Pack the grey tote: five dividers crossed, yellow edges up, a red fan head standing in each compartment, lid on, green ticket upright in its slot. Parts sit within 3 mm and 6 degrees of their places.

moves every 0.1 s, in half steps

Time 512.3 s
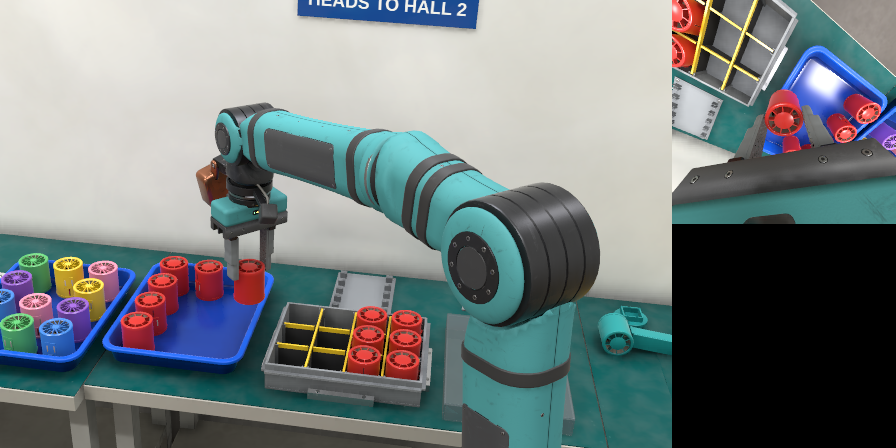C527 R475670537500600500420500440049

R612498410
R612498408
R610504408
R606512414
R583522432
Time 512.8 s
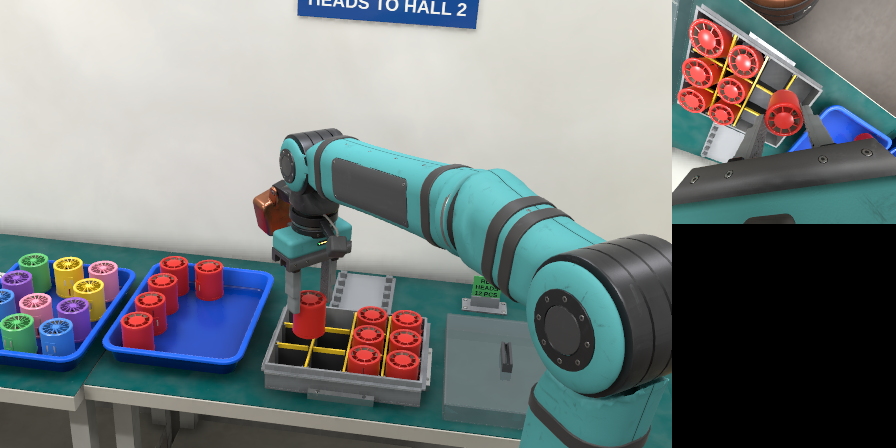C527 R500672517500600500420500440049

R555526455
R526520479
R510508492
R502500498
hold
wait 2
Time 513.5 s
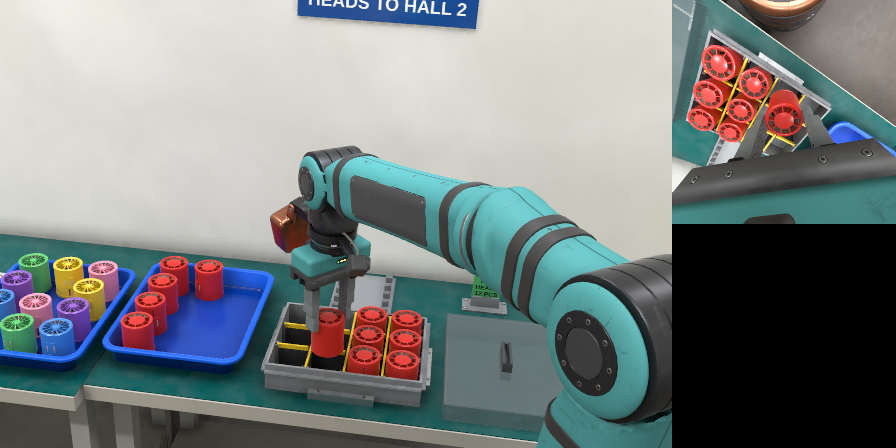C527 R504675513500600500420500440049

R500508498
R502520498
R502538498
R502550498
R500556498
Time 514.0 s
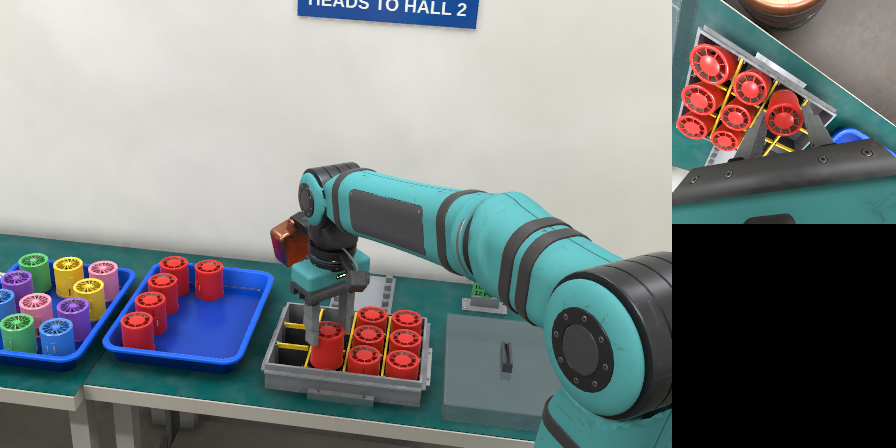C527 R505683513500600500420500440049

R500552498
R500542498
R502530498
R502516498
hold
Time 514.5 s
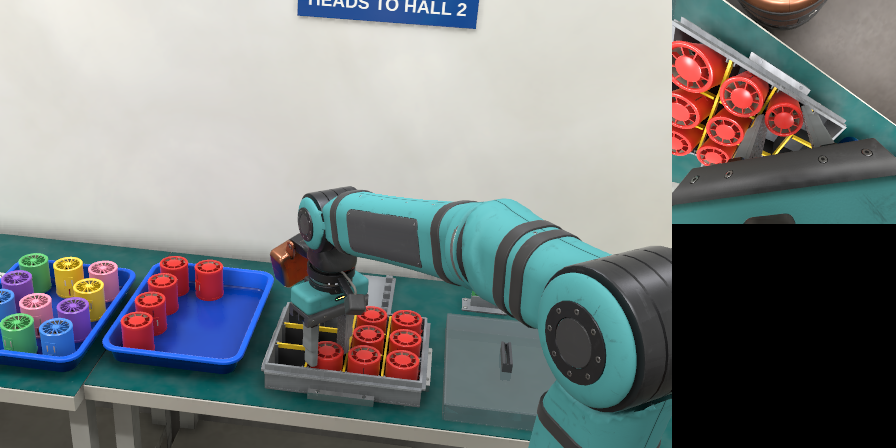C527 R505690513500600500420500440049

hold
R500500500500500500511
hold
hold
hold
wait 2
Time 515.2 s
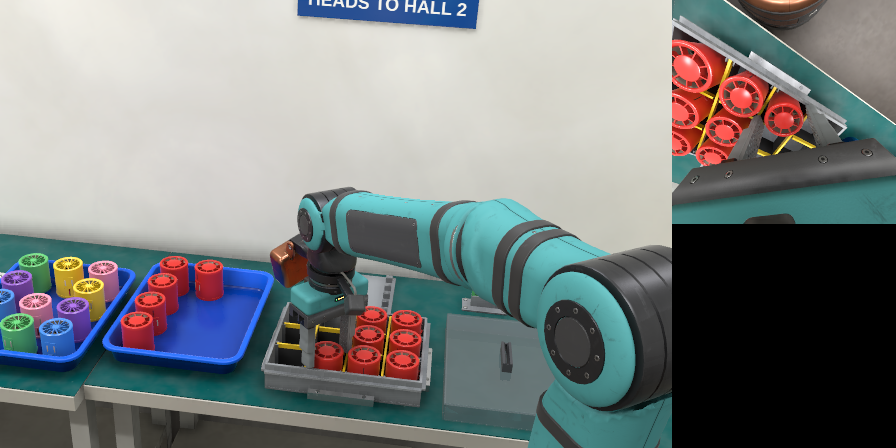C527 R504691513500600500420500440060

R496476504
R484454516
R457438549
R428442584
R404458610
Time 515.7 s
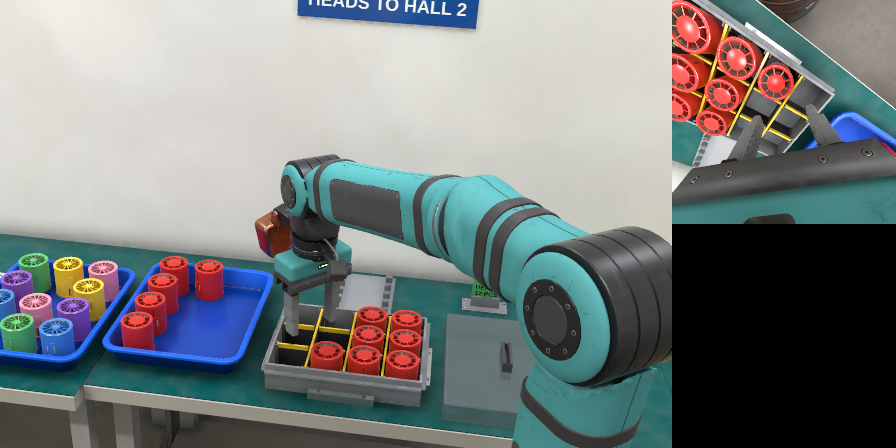C527 R496681524500600500420500440060

R395476620
R391488622
R393494622
R393498622
R393498622
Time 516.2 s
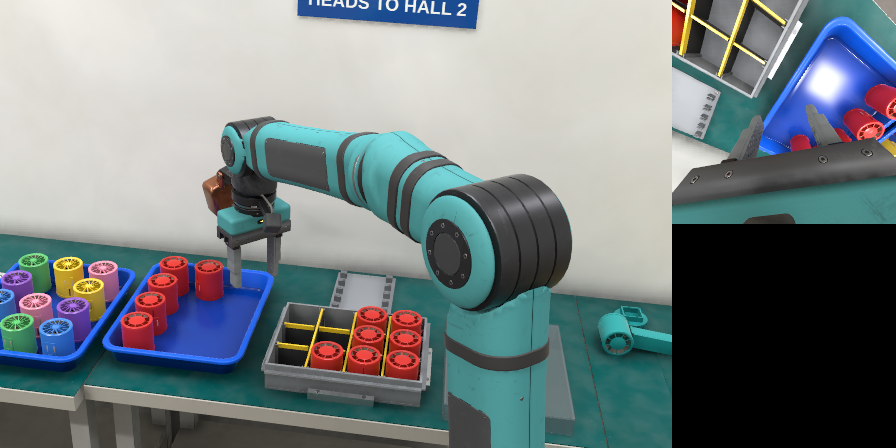C527 R471679552501600500420500440060

R393500622
R399502618
R418512594
R445518563
R473514531
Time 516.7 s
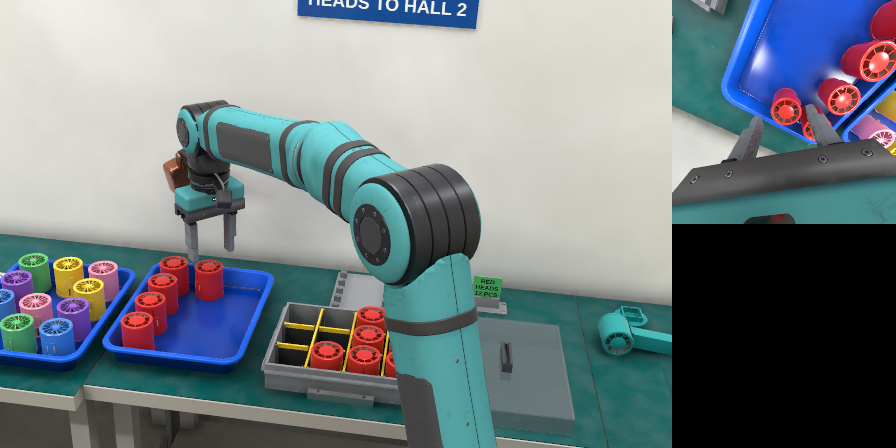C527 R452681573501600500420500440060

hold
hold
hold
hold
R502516498
R500536498
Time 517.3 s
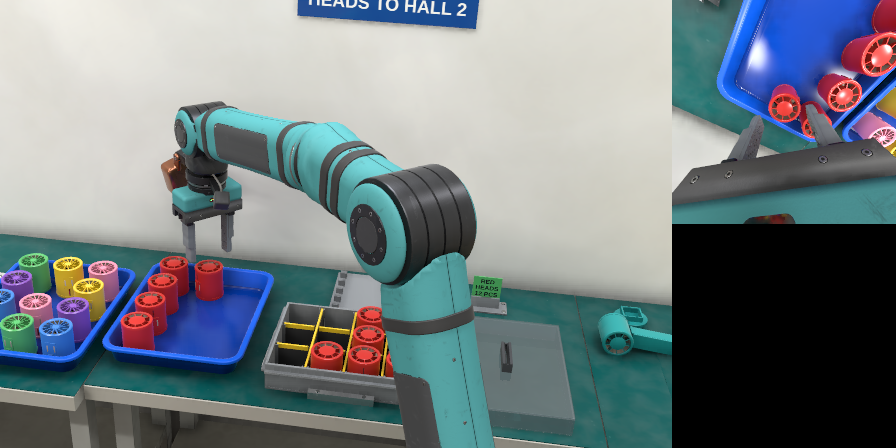C527 R452683574500600500420500440060

R500546498
R500540498
R502522498
hold
hold
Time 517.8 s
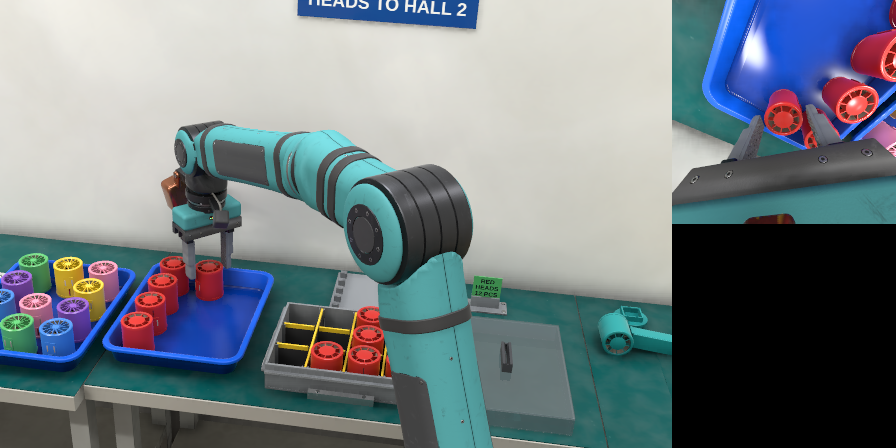C527 R451691574500600500420500440060

hold
R502498498500500500484
hold
hold
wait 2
R502498500500500502494
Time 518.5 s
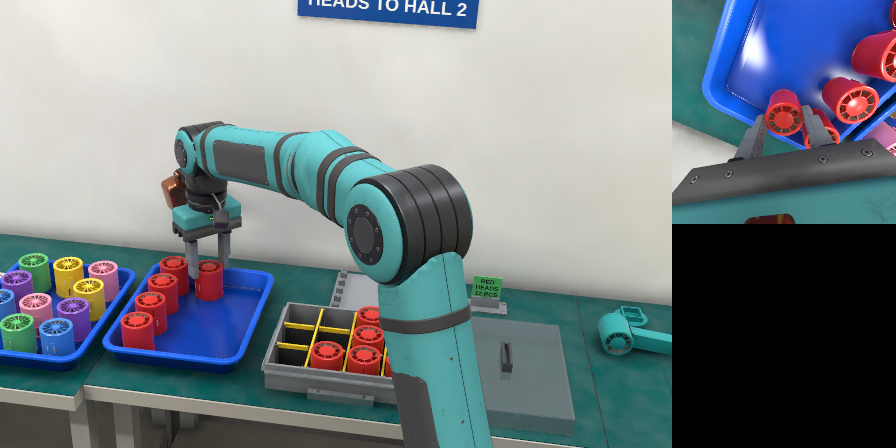C527 R451691574500600500420500440049

hold
hold
hold
R502476498
R504452496
R514414488
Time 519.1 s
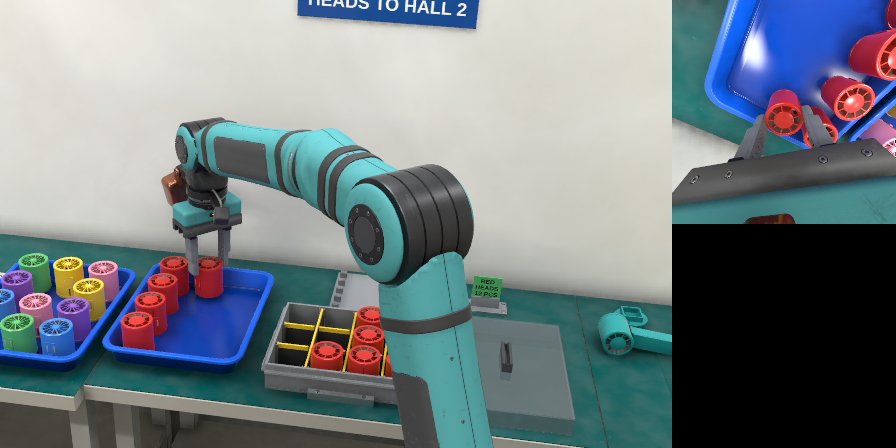C527 R451688574500600500420500440049

R529392475
R559400453
R585430430
R604464414
R610484408
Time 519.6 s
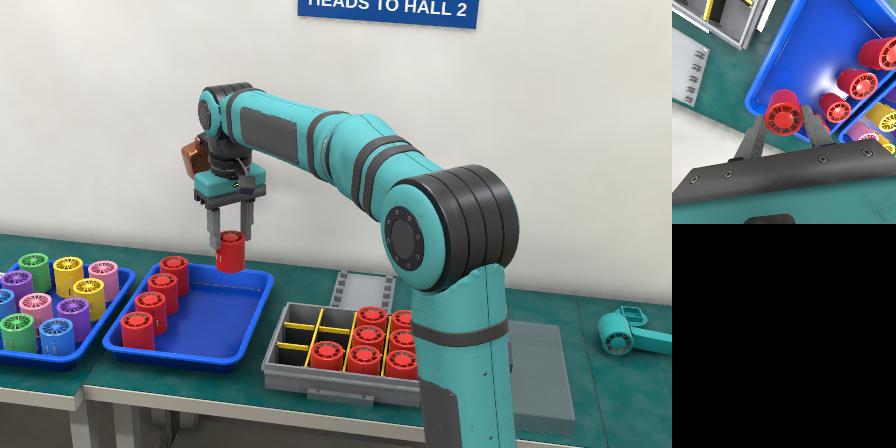C527 R465670563499600500420499440049

R612496408500500498500
R612498406
R612498406
R612498408
R612504408
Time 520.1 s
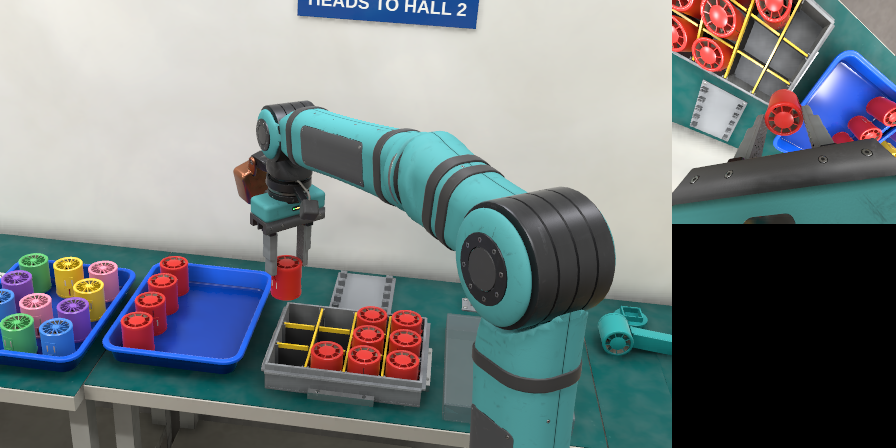C527 R490670542500600500420500440049

R606512412
R583522430
R553526453
R526520479
R510510492
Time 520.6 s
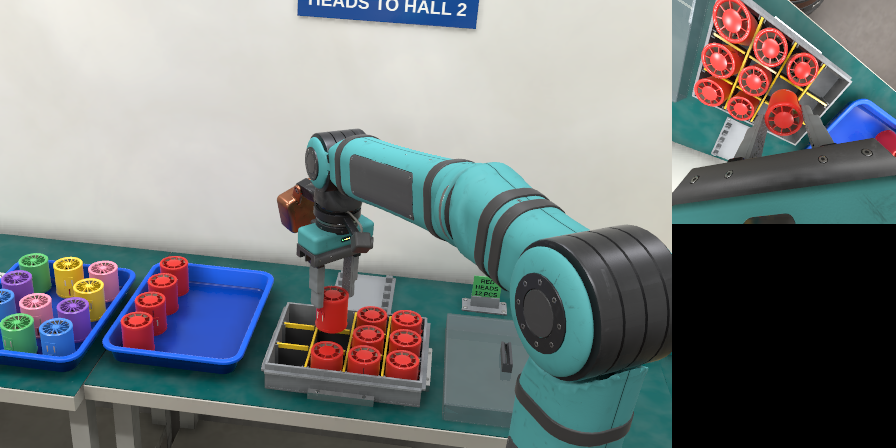C527 R506674528500600500420500440049

hold
hold
hold
R500506498
R500520496
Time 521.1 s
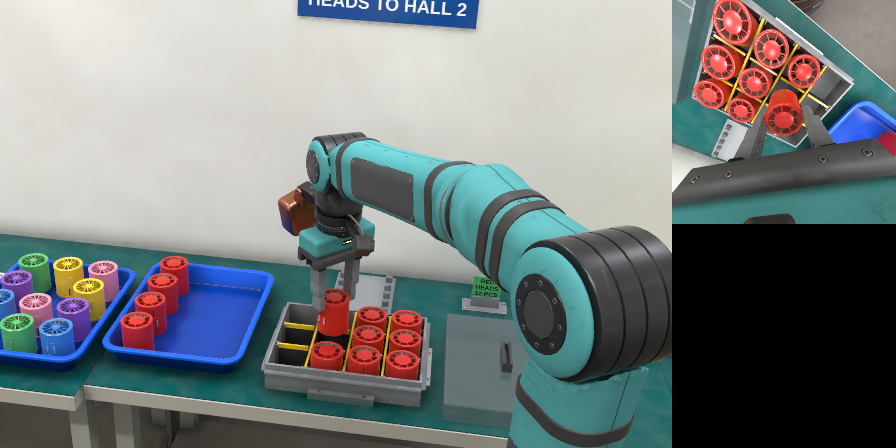C527 R506676528500600500420500440049

R500538496
R500550498
R502556500
R502554498
R502540498
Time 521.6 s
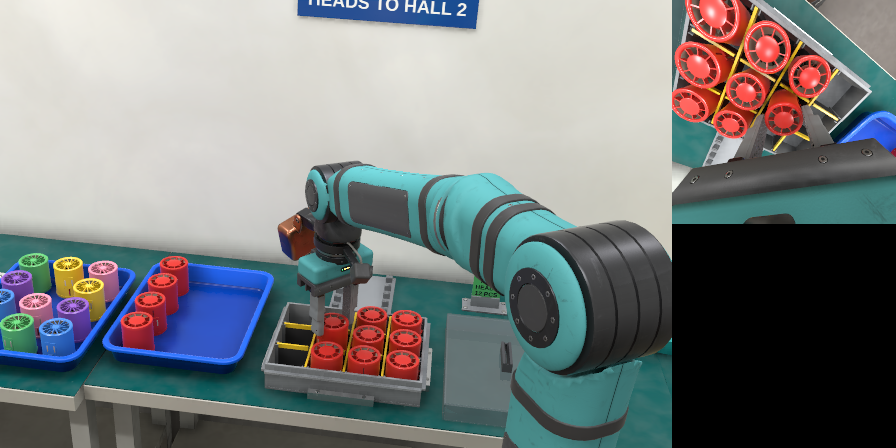C527 R507688528500600500420500440049

R500528496
R500514498
hold
hold
R502500498500500500511
hold
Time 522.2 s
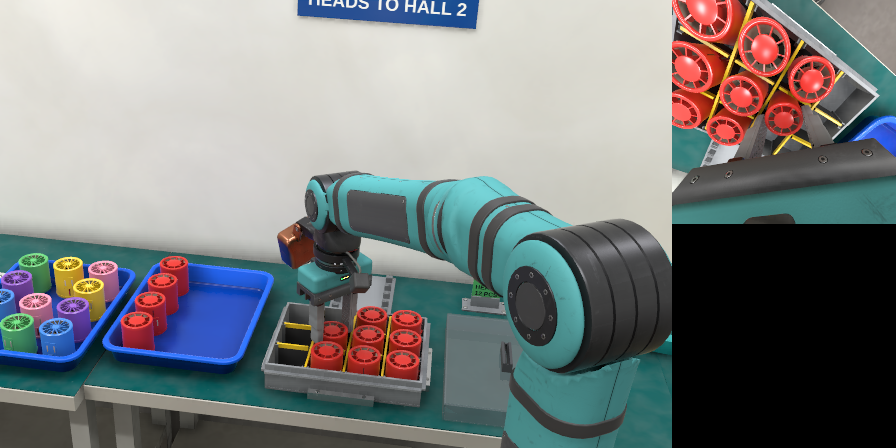C527 R506690527500600500420500440050

hold
hold
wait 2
R498474500
R490450500
R450434499
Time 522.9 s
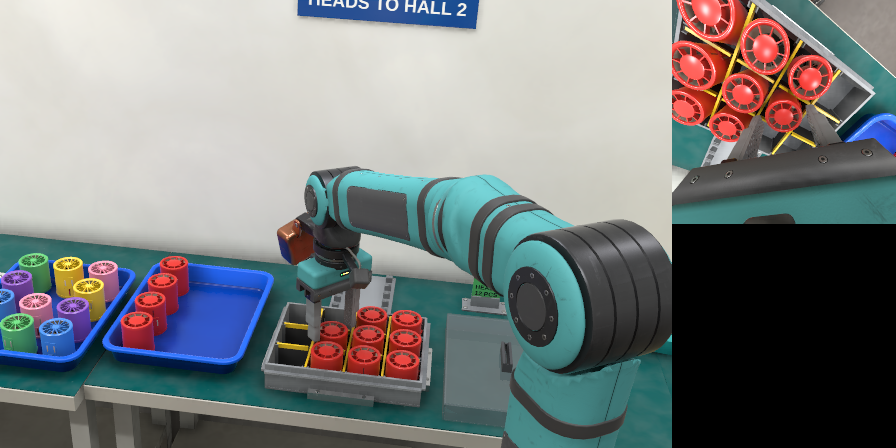C527 R506687528500600500420500440060

R406438500
R364458503
R346480503
R336494502
R336500502
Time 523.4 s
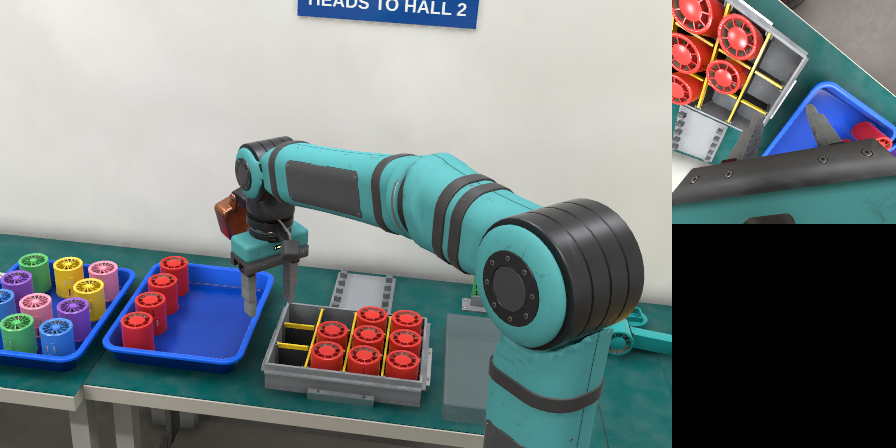C527 R478679528501600500420501440060

R336500502
R336500502
R336500502
R344502503
R376510503
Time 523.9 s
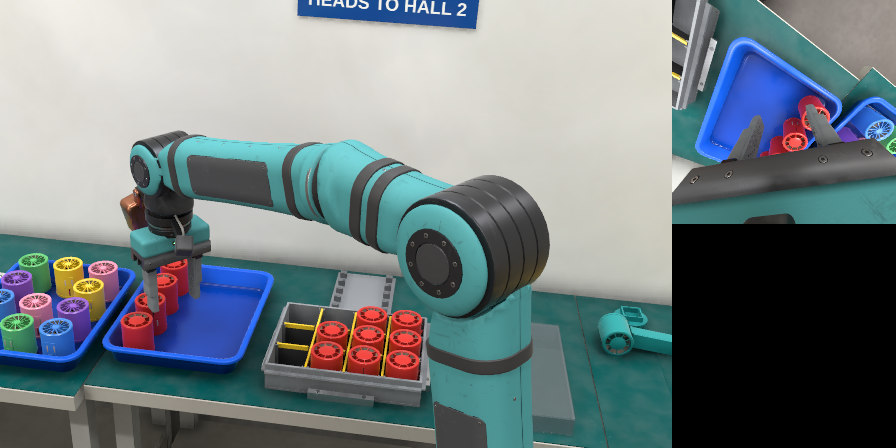C527 R441679529501600500420501440060

R416518502
R458514499
R484506498
hold
hold
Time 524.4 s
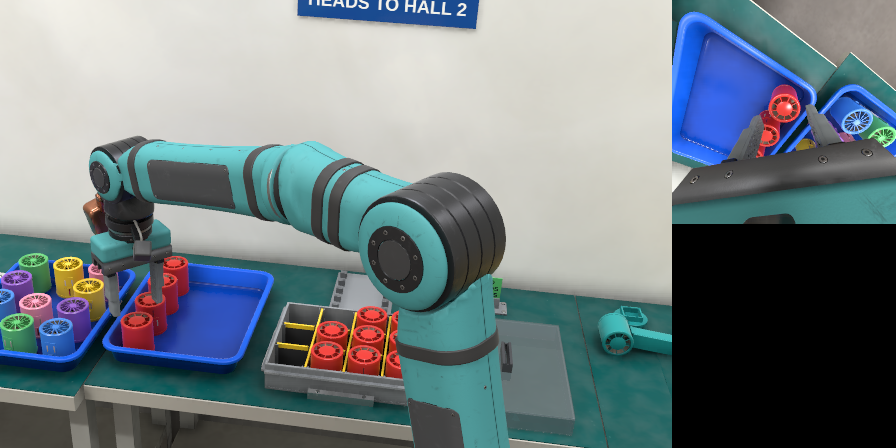C527 R429682529500600500420500440060

hold
hold
R502518500
R500536500
R500548500
R500540498
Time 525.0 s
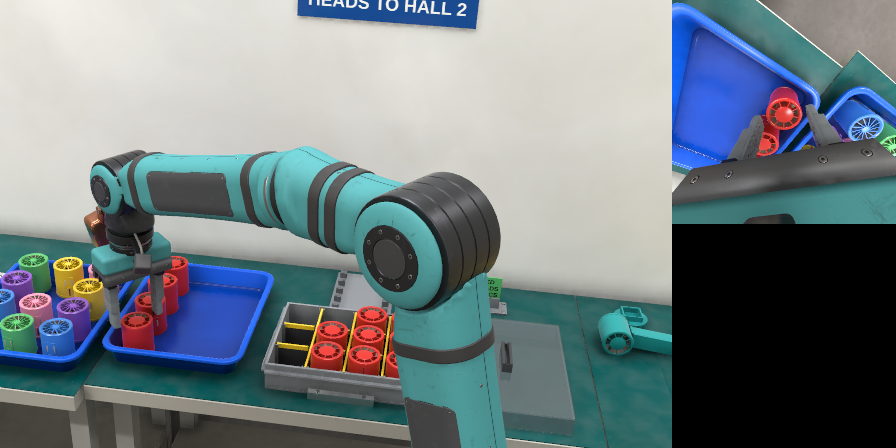C527 R429687530500600500420500440060

R502522498
R502506498
hold
hold
R502498498500500502484
hold
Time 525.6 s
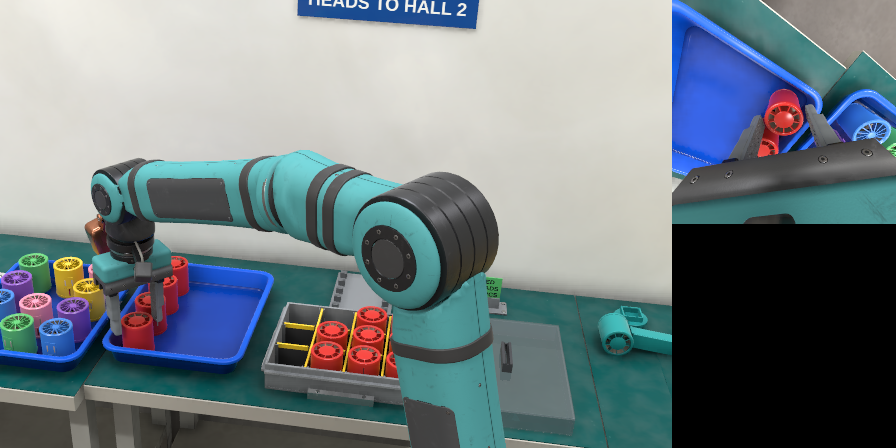C527 R429691530500600500420500440050

hold
R502498498500500500500
R502498498500500500494
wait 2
R502474500
R506448500
R522408502
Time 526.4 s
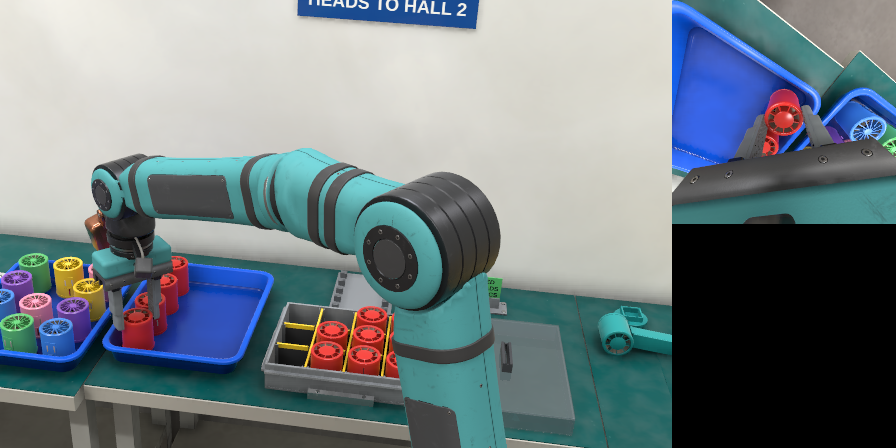C527 R429687530500600500420500440049

R548388505
R588402512
R624436519
R649472523
R657488523
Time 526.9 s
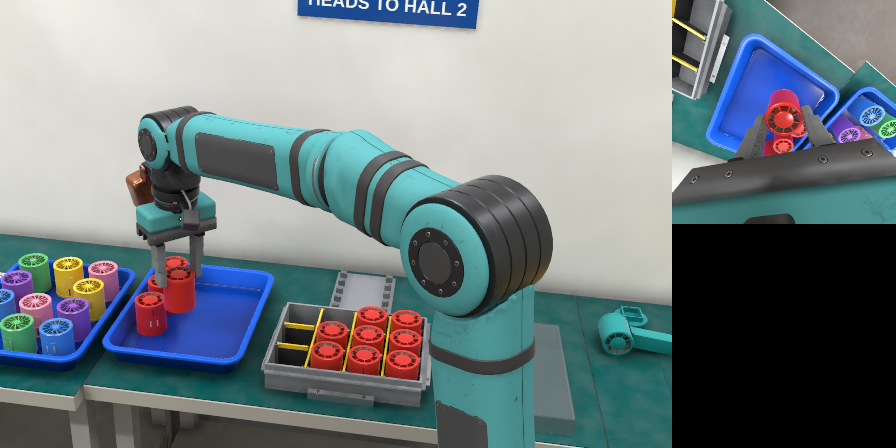C527 R449670533499600500420499440049

R659496523
R659498525
R659500525
R659500525
R659504523
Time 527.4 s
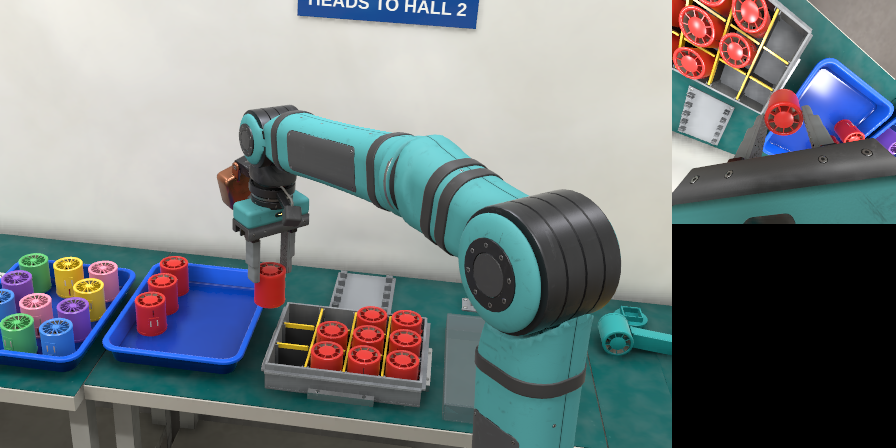C527 R481670538499600499420499440049

R651510523
R618522517
R578530512
R538524505
R516510502
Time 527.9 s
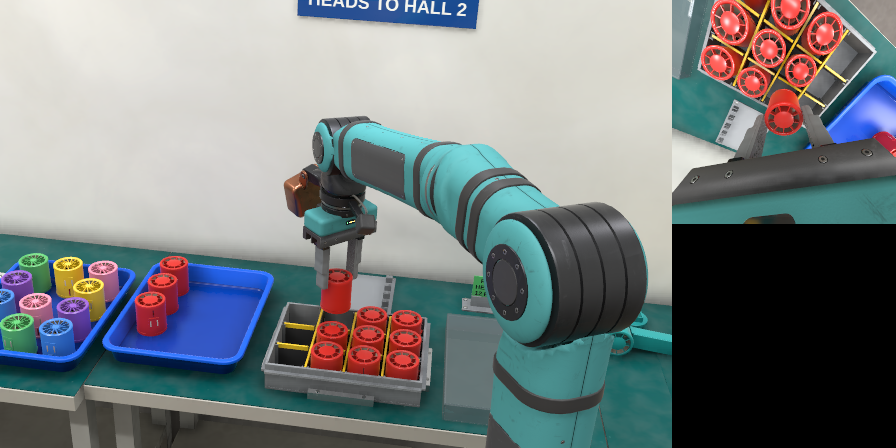C527 R508674542499600500420499440049

R504500500
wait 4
R500498498
hold
hold
R498508498
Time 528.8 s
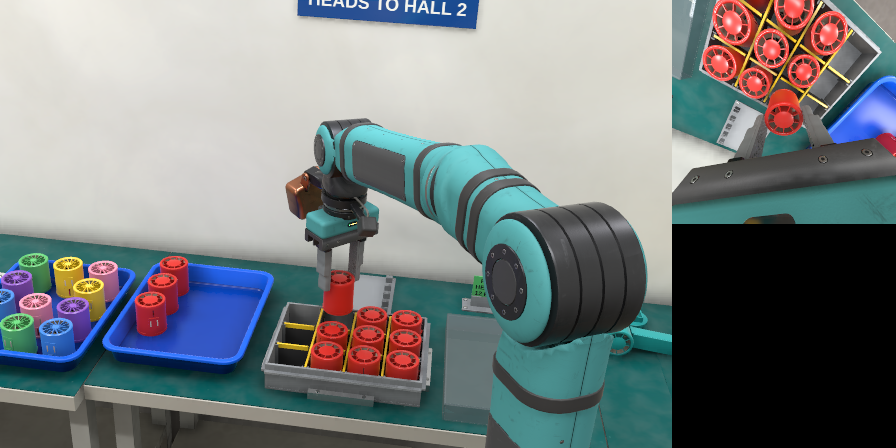C527 R508675542499600500420499440049

R498520498
R498540498
R500550498
R502556498
R502552498
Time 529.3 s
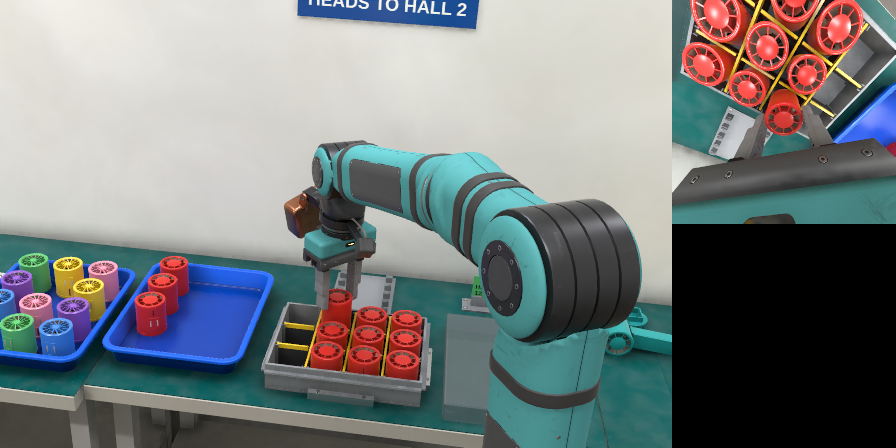C527 R508685542499600500420499440049

R502542498
R502530498
hold
R502504498
hold
hold
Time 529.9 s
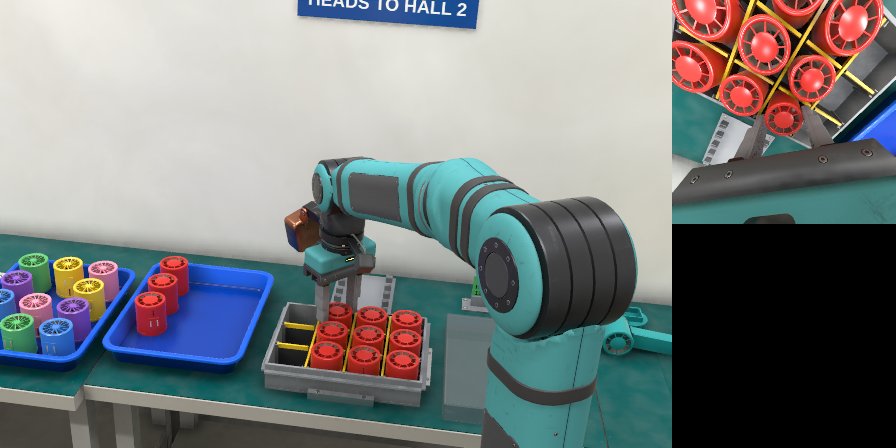C527 R508690542499600500420499440049

R500500498500500500511
hold
hold
hold
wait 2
R500474500
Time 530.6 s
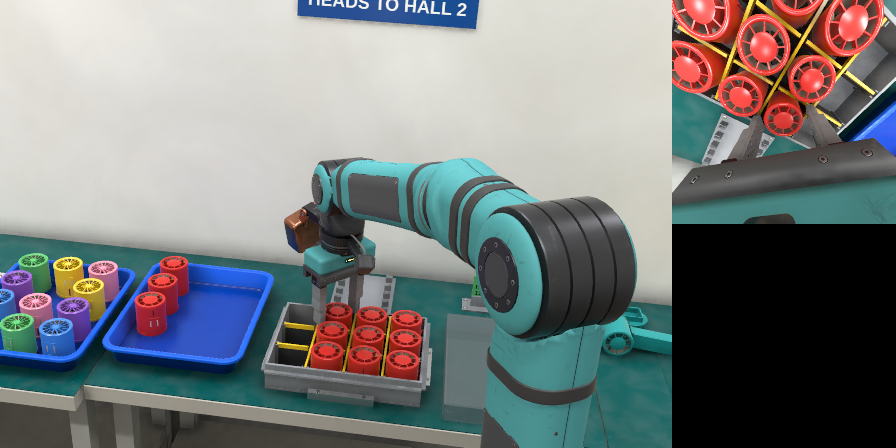C527 R508691542500600500420499440060

R492450500
R452434501
R404438502
R362460503
R344480505
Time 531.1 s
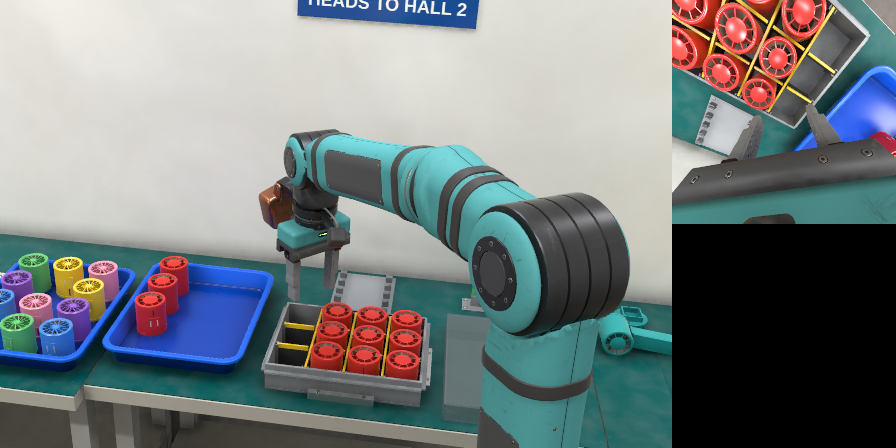C527 R494679543500600500420500440060

R338496504
R336498504
R336498504
R336498504
R338500506
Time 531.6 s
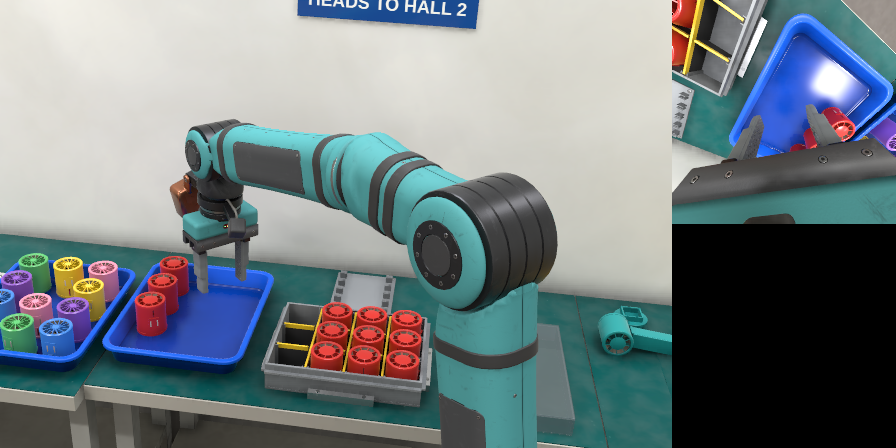C527 R457679544500600500420500440060

R344504505
R376512503
R414518502
R458514499
hold
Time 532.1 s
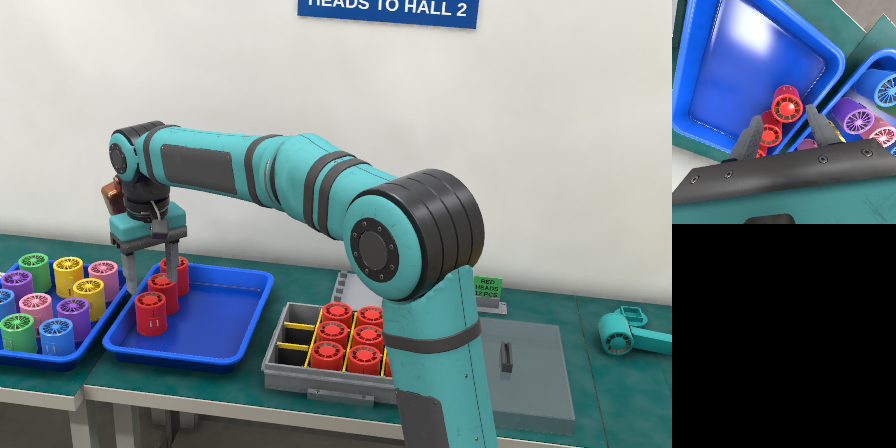C527 R432682545500600500420500440060

hold
R502498500
hold
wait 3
R504496498
hold
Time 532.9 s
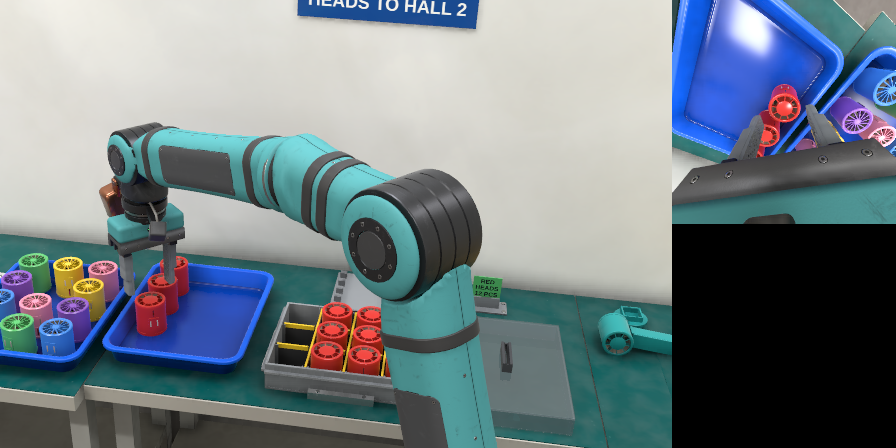C527 R431682545500600500420500440060

hold
hold
R500518500
R498536498
R498548498
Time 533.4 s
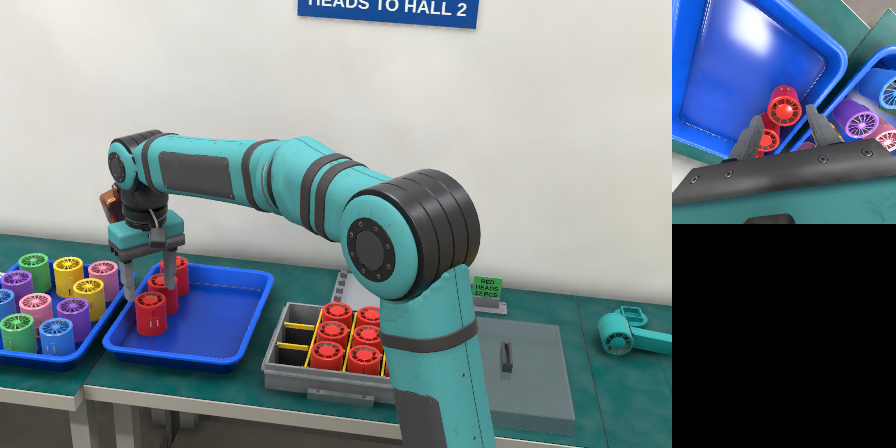C527 R431686545500600500420500440060

R500540498
R502522498
hold
hold
hold
R502496500500500500484
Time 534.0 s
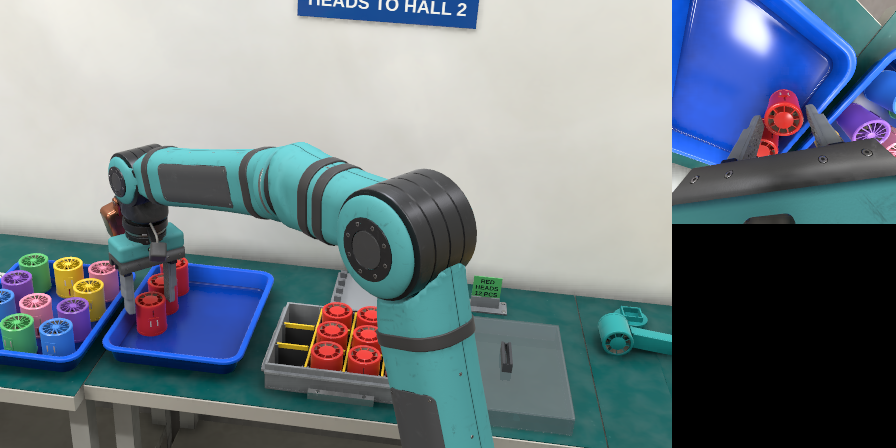C527 R431691545500600500420500440060

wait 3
R502498498500500500494
hold
hold
R504474498
R506446498
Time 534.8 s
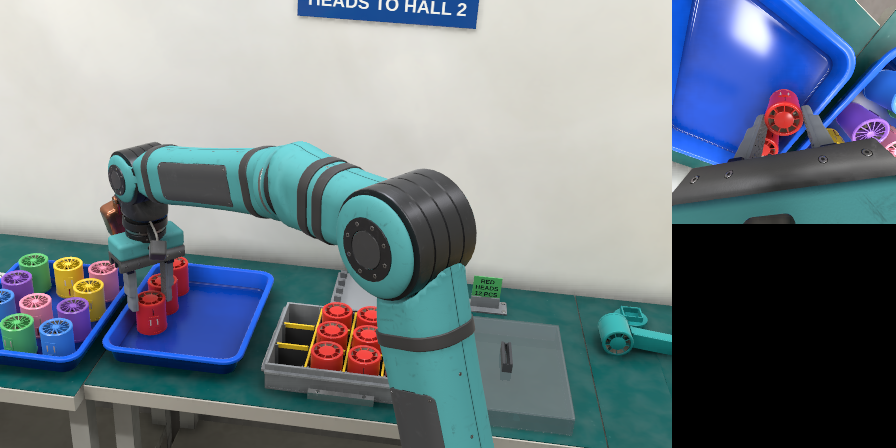C527 R431689545500600500420500440049

R522408490
R544388477
R581404458
R613436444
R635472433
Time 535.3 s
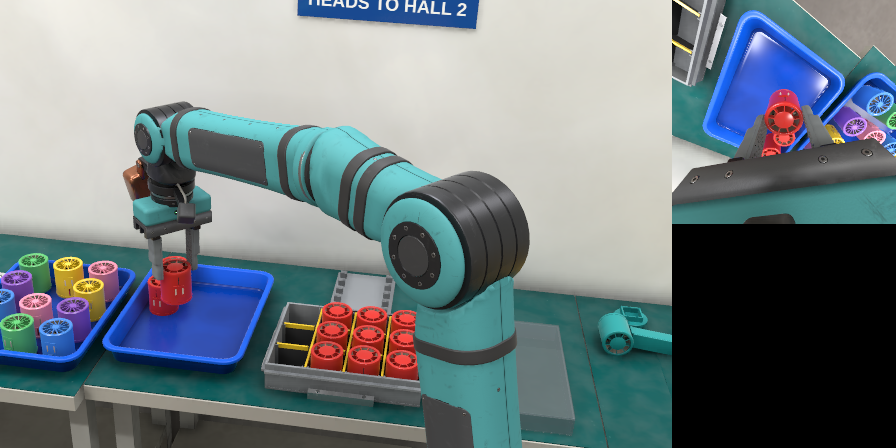C527 R446670538500600500420500440049

R640488429
R642496427
R642498429
R640504429
R635510431
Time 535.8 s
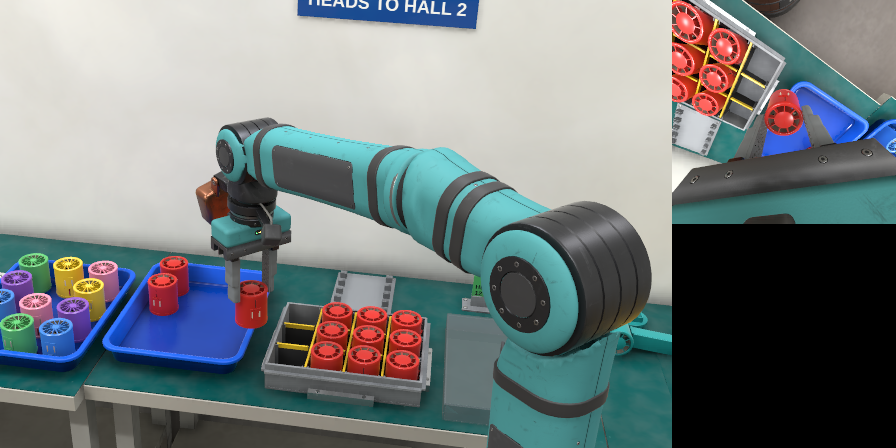C527 R475670523499600500420499440049

R605522446
R571528464
R534524483
R514510494
hold
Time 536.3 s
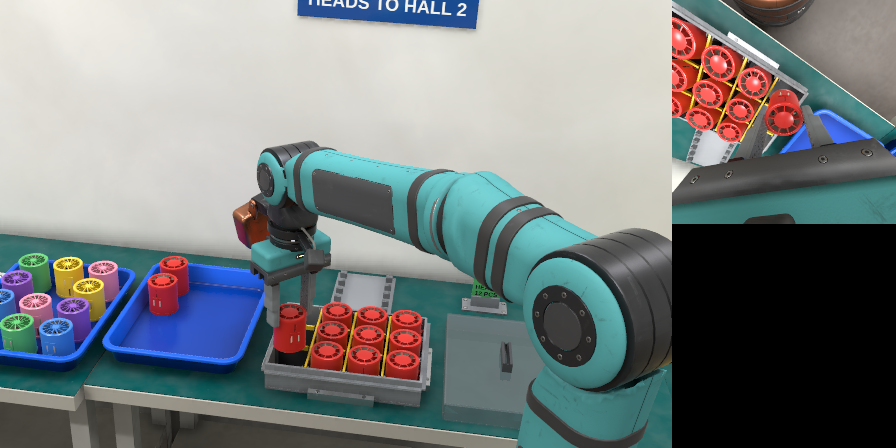C527 R490675515500600499420500440049

hold
hold
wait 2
R502510498
R502522498
R502540498
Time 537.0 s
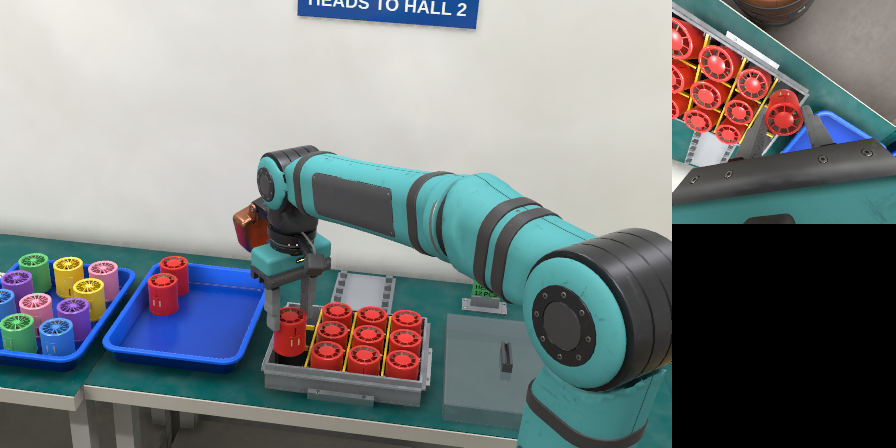C527 R490677515500600500420500440049

R502550498
R502556500
R502552500
R502542500
R500528498
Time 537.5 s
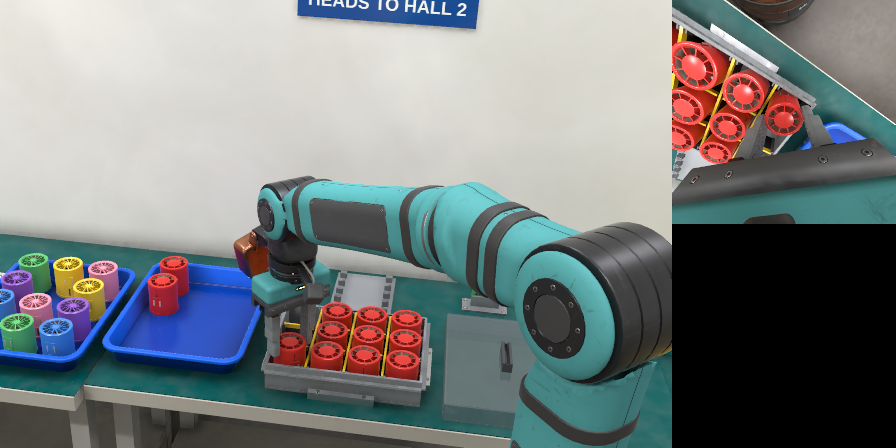C527 R490689516500600499420500440049

R500514498
R500504498
hold
hold
R502500498502500500511
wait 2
